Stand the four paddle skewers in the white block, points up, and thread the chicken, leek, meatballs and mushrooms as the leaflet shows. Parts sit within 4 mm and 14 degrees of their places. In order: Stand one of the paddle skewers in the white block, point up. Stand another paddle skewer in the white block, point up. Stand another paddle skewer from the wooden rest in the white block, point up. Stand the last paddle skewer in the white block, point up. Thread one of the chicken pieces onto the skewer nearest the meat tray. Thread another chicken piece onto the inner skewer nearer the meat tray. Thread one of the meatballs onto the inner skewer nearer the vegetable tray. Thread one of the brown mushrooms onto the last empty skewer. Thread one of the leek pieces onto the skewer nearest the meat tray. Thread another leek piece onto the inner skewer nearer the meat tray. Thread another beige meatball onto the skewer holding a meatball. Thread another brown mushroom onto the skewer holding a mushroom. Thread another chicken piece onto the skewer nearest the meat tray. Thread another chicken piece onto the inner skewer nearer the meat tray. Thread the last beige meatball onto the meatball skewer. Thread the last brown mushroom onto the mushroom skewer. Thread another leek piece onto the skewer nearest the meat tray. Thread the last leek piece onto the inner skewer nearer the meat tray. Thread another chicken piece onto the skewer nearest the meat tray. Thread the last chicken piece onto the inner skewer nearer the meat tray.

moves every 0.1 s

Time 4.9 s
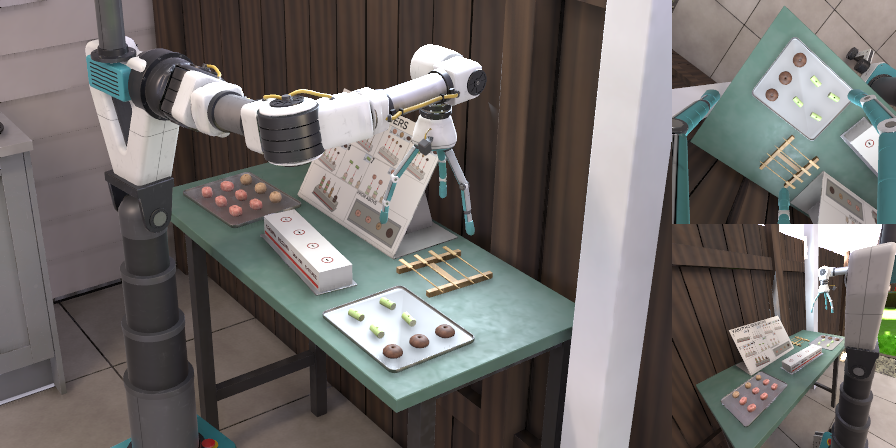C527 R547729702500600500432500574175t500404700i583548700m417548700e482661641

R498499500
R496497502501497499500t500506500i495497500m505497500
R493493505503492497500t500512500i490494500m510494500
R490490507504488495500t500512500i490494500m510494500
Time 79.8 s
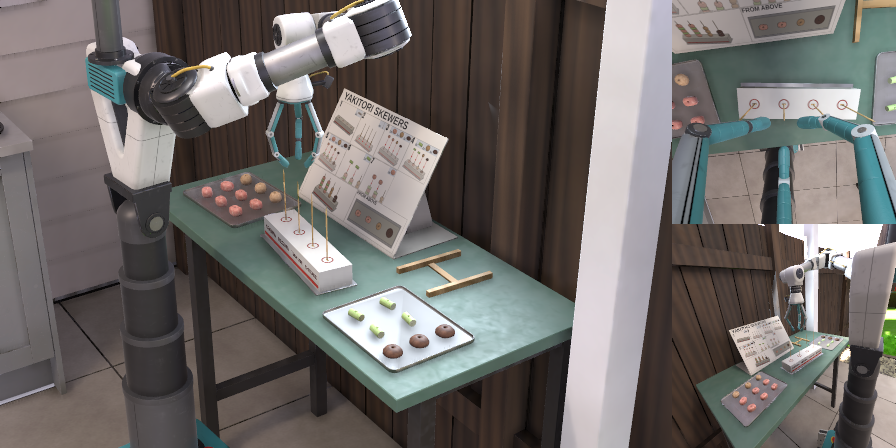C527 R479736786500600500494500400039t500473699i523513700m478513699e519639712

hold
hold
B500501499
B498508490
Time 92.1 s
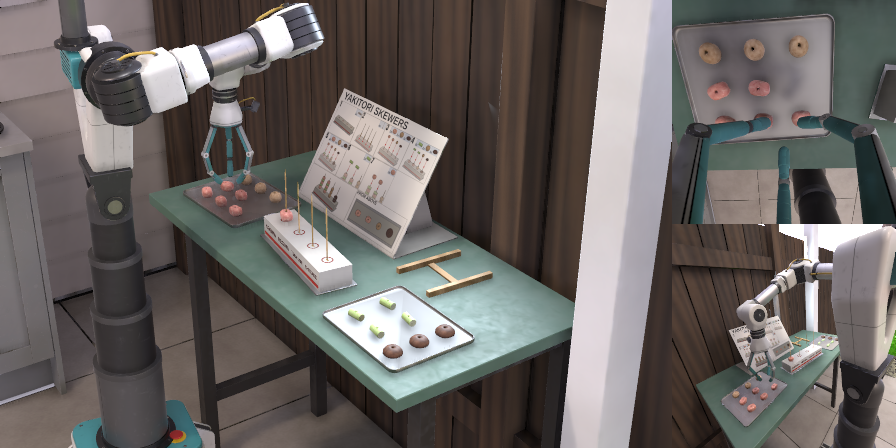C527 R432774845500600499505499400040t500474700i523513699m477513700e478662781

R479523520
hold
hold
hold
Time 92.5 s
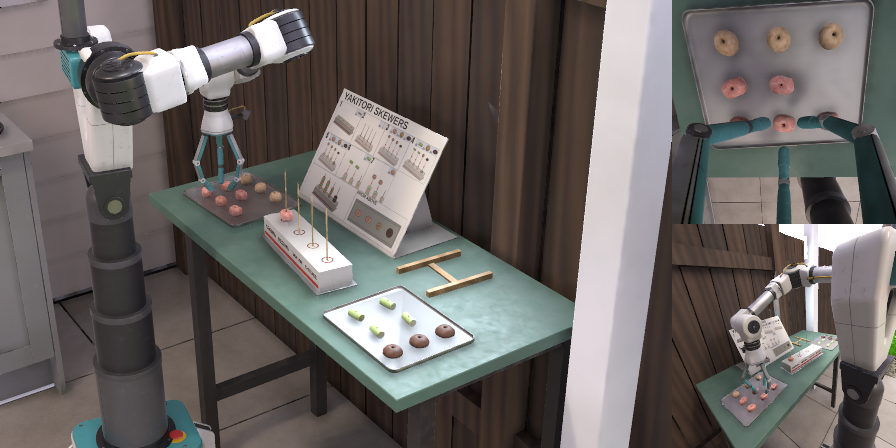C527 R427780850500600499506499400040t500474700i523513699m477513700e474666788

R500499500
hold
R499507500500502500500
R499520500500506500500
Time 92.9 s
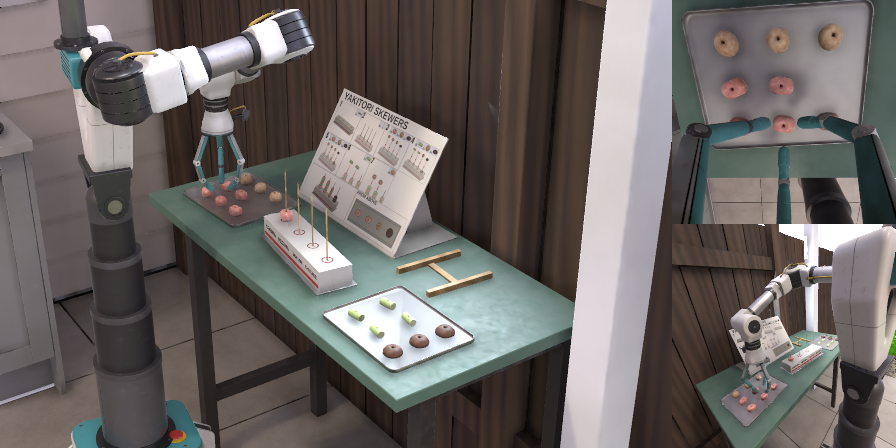C527 R427780850500600500506500400040t500474700i523513699m477513700e474666787

R499529500500507499500
R499529500
R499520500
R499510500
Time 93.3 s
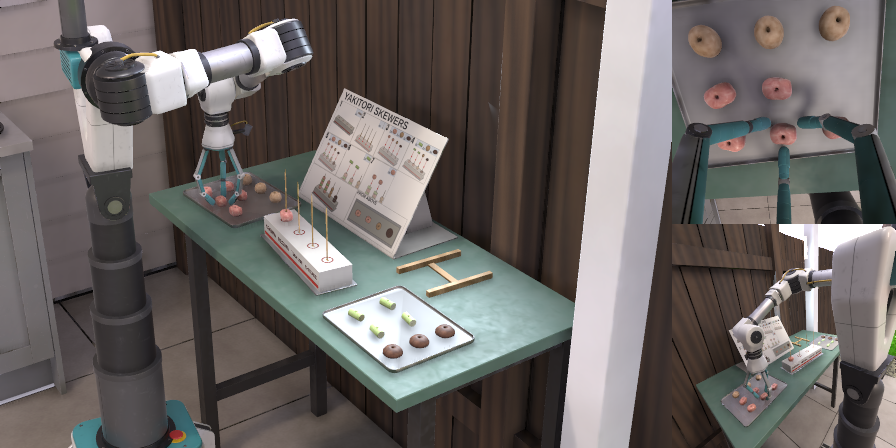C527 R427790850500600499499499400040t500474700i523513699m477513700e473672789

R499503500501500500500
hold
Rt500505500i496498500m505497500
hold
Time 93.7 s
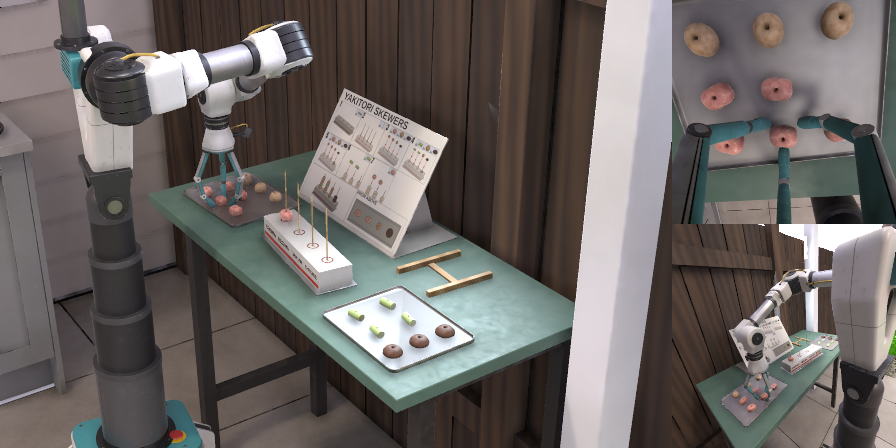C527 R427791850500600500499500400037t500475699i522513699m478513700e473673789

Rt500505500i496498500m505497500
Rt500505500i496498500m505497500
Rt500501500i496498500m501500500
Rt500499500i500499500
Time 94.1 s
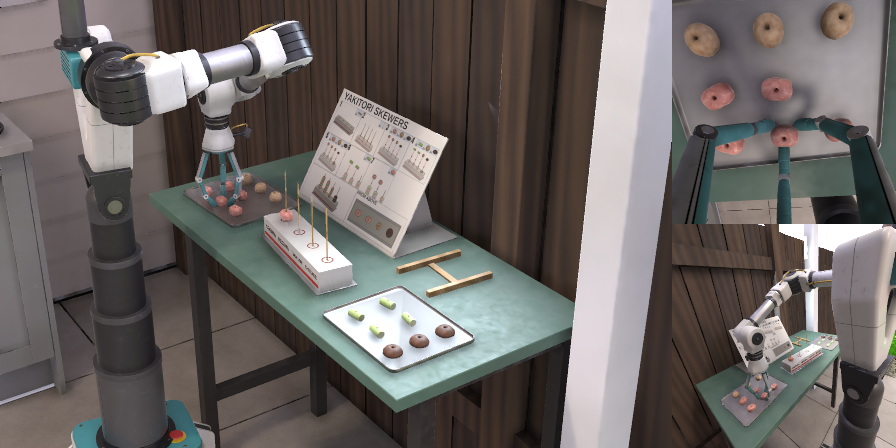C527 R427791850500600500499500400028t500480700i518511700m482510700e473673789

Rt500505498i495497498m506496497
Rm507495497
Rm506496498
Ri495497498
